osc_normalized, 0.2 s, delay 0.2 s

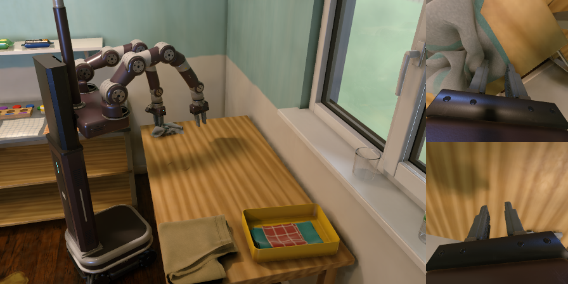R 540 -210 134, 13 0 -99, -99 9 -13, 30. L 453 111 18, 0 -2 -100, -15 99 -2, 33. Base. Camera -583 -1749 1074, 54 69 -49, 79 -61 1

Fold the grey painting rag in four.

[0.000, 0.000, 0.000, 0.000, 0.000, 0.000, 0.36, 0.000, 0.002, -0.014, 0.000, 0.000, 0.000, 0.30, 0.000, 0.000, 0.000]
